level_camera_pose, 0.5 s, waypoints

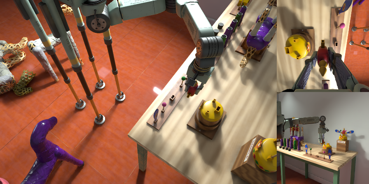R 223 707 475, 0 100 1, -81 -1 59, 31. Base. Camera 882, -2 84 55, 100 2 0
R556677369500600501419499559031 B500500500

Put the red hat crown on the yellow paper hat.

R573673356500600501419499559028
